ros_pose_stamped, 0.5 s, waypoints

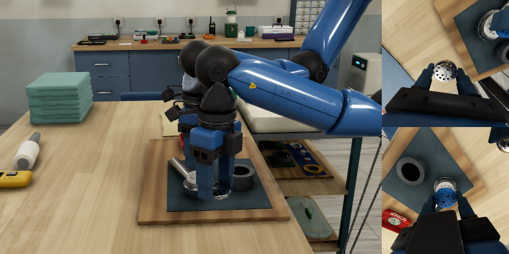R 571 -47 104, 0 0 -100, 63 78 0, 53. L 570 113 116, 0 0 -100, -76 -66 0, 55. Base. Camera 734 749 473, -17 -92 -34, -98 18 -1
right_pose: {position: {x: 0.5709, y: -0.0467, z: 0.1039}, orientation: {x: -0.335, y: -0.942, z: -0.001, w: 0.002}}
right_gripper: {position: 0.0527}
left_pose: {position: {x: 0.5703, y: 0.1127, z: 0.1161}, orientation: {x: -0.910, y: 0.415, z: 0.001, w: 0.001}}
left_gripper: {position: 0.0550}
base: {forward: 0.0000, left: 0.0000, turn_left: 0.000}

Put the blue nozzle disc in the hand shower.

right_pose: {position: {x: 0.5701, y: -0.0474, z: 0.0922}, orientation: {x: -0.335, y: -0.942, z: -0.001, w: 0.002}}
right_gripper: {position: 0.0412}
left_pose: {position: {x: 0.5703, y: 0.1127, z: 0.1162}, orientation: {x: -0.910, y: 0.415, z: 0.001, w: 0.001}}
left_gripper: {position: 0.0431}
base: {forward: 0.0001, left: 0.0001, turn_left: 0.000}
